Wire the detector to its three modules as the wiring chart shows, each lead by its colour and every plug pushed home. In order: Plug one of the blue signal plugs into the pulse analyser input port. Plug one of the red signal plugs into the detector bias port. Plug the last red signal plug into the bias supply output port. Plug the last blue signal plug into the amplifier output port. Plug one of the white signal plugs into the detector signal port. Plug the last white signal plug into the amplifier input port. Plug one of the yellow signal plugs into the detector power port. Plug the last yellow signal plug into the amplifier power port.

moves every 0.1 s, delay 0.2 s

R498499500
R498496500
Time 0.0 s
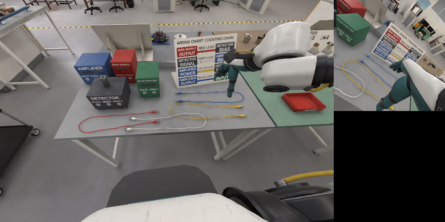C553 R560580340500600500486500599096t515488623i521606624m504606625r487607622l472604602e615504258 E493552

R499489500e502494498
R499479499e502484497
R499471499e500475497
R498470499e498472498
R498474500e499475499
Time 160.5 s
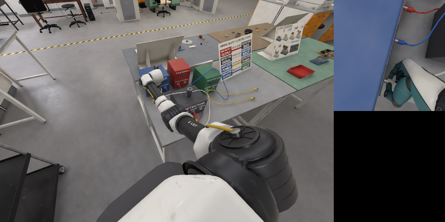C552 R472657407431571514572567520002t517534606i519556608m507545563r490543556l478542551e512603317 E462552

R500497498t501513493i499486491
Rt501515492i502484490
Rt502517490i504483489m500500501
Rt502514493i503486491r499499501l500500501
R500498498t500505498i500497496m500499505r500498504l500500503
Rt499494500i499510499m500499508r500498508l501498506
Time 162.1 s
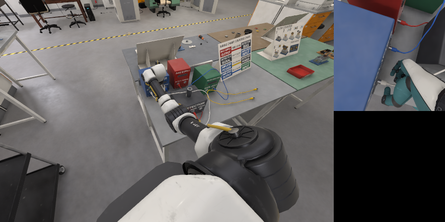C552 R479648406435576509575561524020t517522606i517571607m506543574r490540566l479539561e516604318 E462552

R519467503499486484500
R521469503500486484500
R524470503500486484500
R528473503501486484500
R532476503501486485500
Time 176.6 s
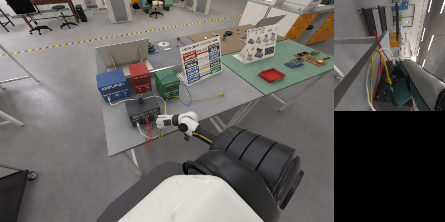C552 R489656347458566562412486455003t519533607i518557608m506545563r490543556l478542551e586615274 E462552

R495499507
R496499505
R497498505
R497499505
R497499506t500509495i502490494
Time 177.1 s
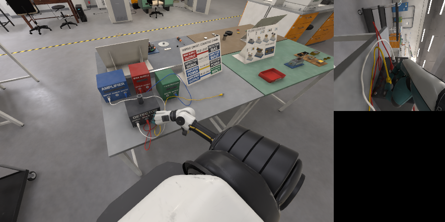C552 R486655353457566561412486454003t519533607i518557608m506545563r490543556l478542551e581617278 E462552

R497499506t500511494i503488493
Rt500513493i503486492
Rt500515492i503485491
Rt500517491i504483490
R498499503t500518490i504482489
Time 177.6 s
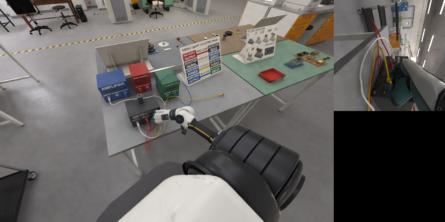C552 R486655354457566561412486454003t519533607i518557608m506545563r490543556l478542551e580618280 E462552

hold
hold
R497500504
R496501505
R495501506
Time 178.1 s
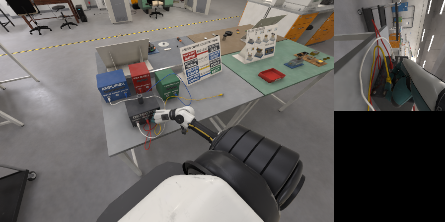C552 R486655354457567561412486454003t519533607i518557608m506545563r490543556l478542551e580618280 E462552

R495501507
R495500508
R495500508
hold
hold
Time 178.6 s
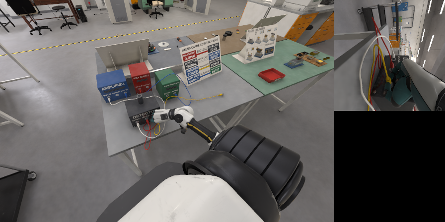C552 R485656356457566561412486454003t520533607i518557608m506545563r490543556l478542551e578619280 E462552

R498500502
R500500498
R500500497
R500500496
R500500497
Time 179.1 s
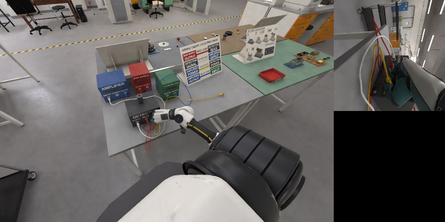C552 R485656355457566562412486454003t519533607i518557608m506545563r490543556l478542551e579619280 E462552

hold
hold
Rt499510495i502490494
R499500499t501500500i500499500
R499499499t501498500i500502500
R500498499t501495501i500504499
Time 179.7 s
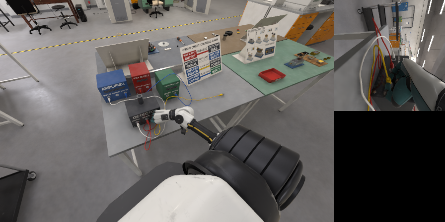C552 R485656354457566562412486454003t519533607i518557609m506545563r490543556l478542551e579618279 E462552

Rt499491500i499511499m500499503r500499502l500499501
R500495498m500499507r500496504l500500503
R502485493501499500500t498499499i499505500m500498507r500499505l500499503
R503475486502497499500m500500506r500499503l501498506
R494473480507493498500m500500505r500501504
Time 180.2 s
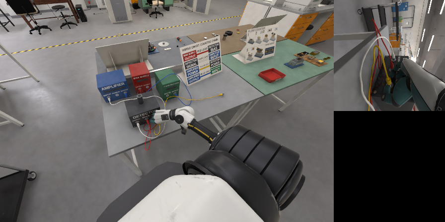C552 R486656354457566561412486454014t519526608i518565608m506544564r490542557l478541552e580618279 E462552

R481479477511489498500l500500503
R474487479513486497500r500501503l500500502
R473493484514485497500r500500502
R472499487514485497500
R472506490514486497500r500499501
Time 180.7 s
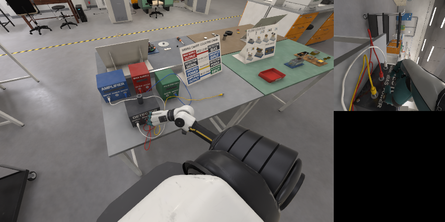C552 R481645345451560563419495442014t517527607i517567608m506543574r490541564l478540558e581618276 E462552

R472510496511488498500r500499501
R472512502509491498500m500500501
R481508504505495499500
hold
hold
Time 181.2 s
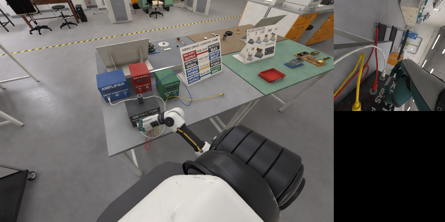C552 R468648342439548563433512426014t517527607i517567608m506543574r490540566l478539559e562629270 E462552

hold
hold
hold
R498499499
R498500499
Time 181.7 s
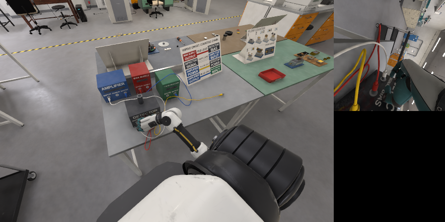C552 R466649342438547563435514425014t517527607i517567608m506543574r490540566l478539559e559629270 E462552

hold
hold
hold
R498499500t501505500i501495500
R498499502
R497499504i500495500
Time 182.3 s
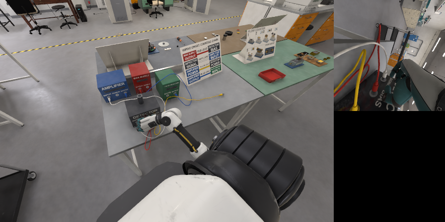C552 R466649342438547563435514426014t517527607i517567608m506543574r490540566l478539559e559629270 E462552

R497499504i501495500
R497499504t500501500i501495500
R497499504t500502500i501495500
R497499504t499503500i500495500
R497499504t499504500i500495500
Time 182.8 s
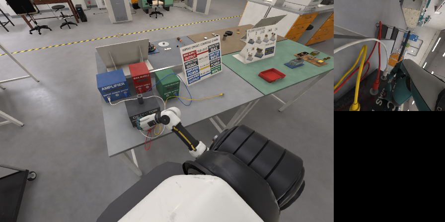C552 R465649344438547563435514426004t518532607i519559608m506543574r490540566l478539559e557630271 E462552

R497499504t500504499i501495499
R497499504t500503499
R496499505t500503500
R499499500i500499500
Rt499503500
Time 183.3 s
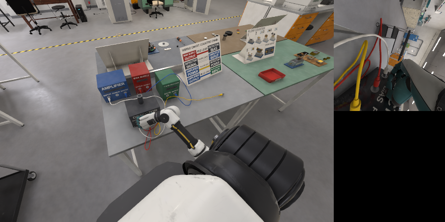C552 R464649346438547563435514426000t518538606i520552608m506543574r490540566l478539559e556630273 E462552

Rt499504500
Rt500502499i500498499m500500499l501500500
R499499499i500497498m500500497r500500498l501500498
Rt500501498r500500497
Rm500500497r500500497l500500497
R498499500m500500497r500501497
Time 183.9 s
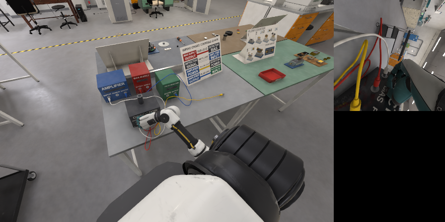C552 R464649346438547563435514426000t517540606i519552608m506543573r490540565l479539559e556630273 E462552

R498499502500499500500l500501498
R497499504
R496499507m500501499
R494499510
R493499513t500502500m500500499
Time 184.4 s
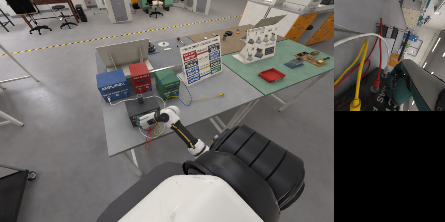C552 R464649346438547562435513425000t517540605i519551607m506543569r490541561l479540555e556630274 E462552

R492499515t500501500
R491500517
R491500517
R491500516t499499499i501497499
hold
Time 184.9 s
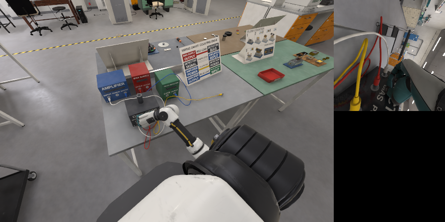C551 R463649350438547563434513426000t519542606i519553607m507544568r490541561l479540555e553630277 E462552

Rt499498500
Ri500497500
hold
Rt498498500i500498500
hold
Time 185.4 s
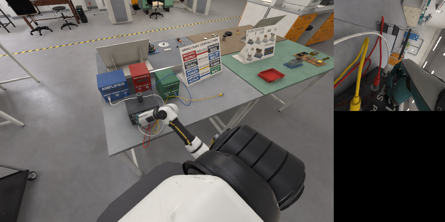C551 R462649351439547564434514426000t519542605i520553607m507544568r490541561l479540555e552630278 E462552

hold
Rt499497500
R497500504t498496501i500500499m500500501
R499500498t498490503i499507501m500500503r500500502l500500502
R506496488t498485502i498514501m500500505l501498503
R515490477t499485503i498514501m500500505l500499504
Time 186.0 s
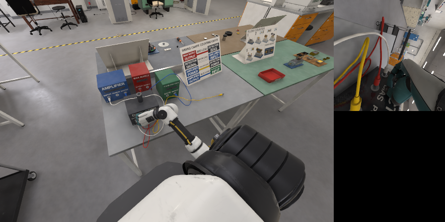C552 R462649351438547563434514426000t519542604i519554607m507544569r490541561l479540555e553630277 E462552

R517488475t500490502r500500502
R510492484t500496500i500503500
Rt500499499i500500499r500500502
R498499499t500501499
Ri500499500r500499501
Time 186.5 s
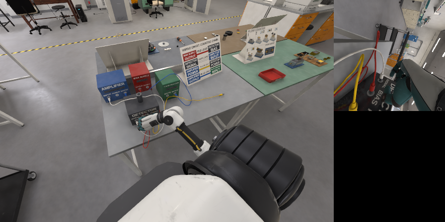C552 R468646342438547563435514425016t517525607i517569608m507543574r490541564l478539559e562628272 E462552

Rr500499501
Rt500501500i500499500
R500499500
R500499500
hold
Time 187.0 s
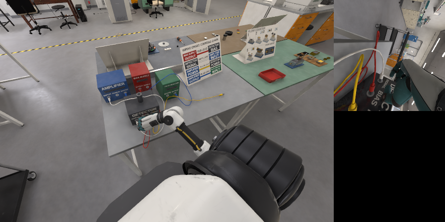C552 R468646342437547562435513425014t518527606i517567608m507544574r490540566l478539559e563628272 E462552

hold
R504489494499500498500t499496500i499504500
R511479489498499496500
R521473490495496492500
R528475496492494488500i500501500
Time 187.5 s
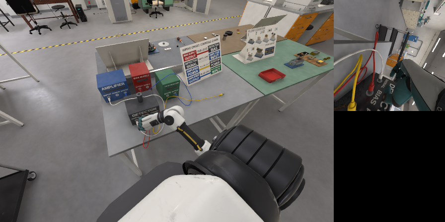C552 R469644341438548562435514425017t517525606i517569608m507544574r490540566l478539559e564628272 E462552

R532481505490493486500
R531489510490493485500
R530493512491493484500
R529494511491493484500
R531494510490493484500
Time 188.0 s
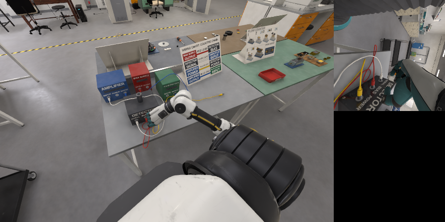C552 R484636341445568548447516417020t517523606i517571608m507544574r490540566l478539559e583610292 E462552

R534493508490493484500
R537492506491493484500
R540491504491493484500
R542492501491494483500
R543492499492494483500
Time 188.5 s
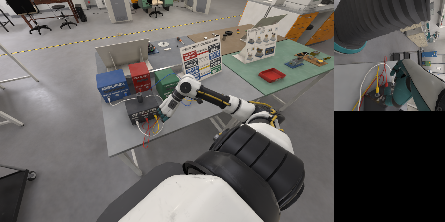C552 R502634345462587531462515409020t517523606i517571608m507544574r490540566l478539559e590591308 E462552

R541493498492495485500
R535495497493496488500
R522498497496497492500
hold
R500499499
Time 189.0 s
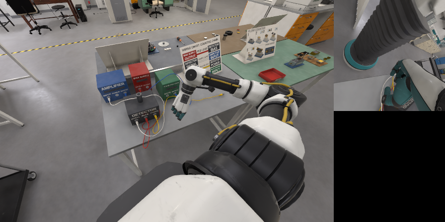C552 R522632344483597516473511404020t517523606i517571608m507544574r490540566l478539559e595573313 E462552

hold
hold
hold
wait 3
B499499501
B498496504
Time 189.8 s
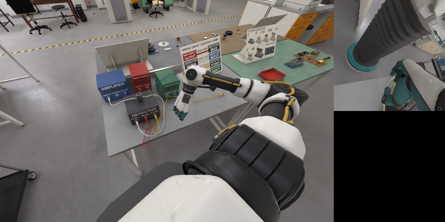C552 R523632344484597516474512404020t517523606i517571608m507544574r490540566l478539559e595571313 E462552

B495492509
B493488515
B490484519
B488479524
B486475528
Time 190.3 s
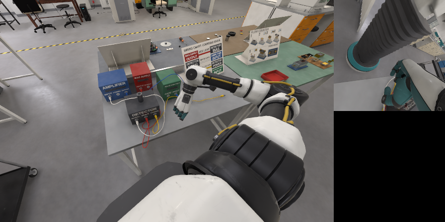C552 R524632345484597516474512404020t517523606i517571608m507544574r490540566l478539559e596571313 E462552

B484472532
B482470536
B481467539
R498498498 B481465541
B480463542
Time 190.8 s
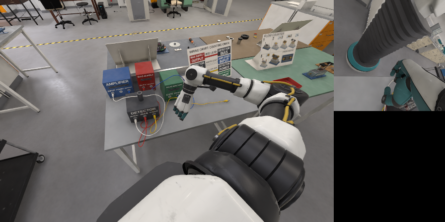C552 R524632345484597516474512404020t517523606i517571608m507544574r490540566l478539559e595571312 E462552

B479462543
B478461544
B479462544
B479463543
B480464542
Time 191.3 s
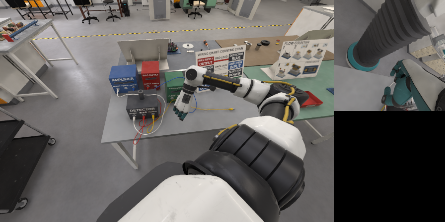C552 R523632344484597516474512404020t517523606i517571608m507544574r490540566l478539559e594571312 E462552

B481466540
B482468537
B483470535
B485474531
B487477526
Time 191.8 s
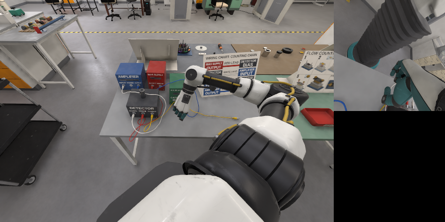C552 R523631344484597516474512404020t517523606i517571608m507544574r490540566l478539559e594571312 E462552

B489481522
B491485518
B493489513
B496493508
hold
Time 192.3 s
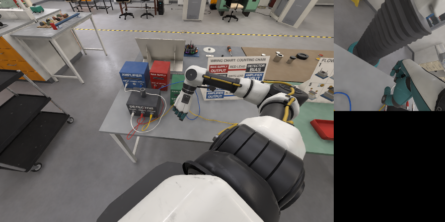C552 R523631344484597516474512404020t517523606i517571608m507544574r490540566l478539559e595571313 E462552

hold
hold
hold
hold
R512499499498499496500
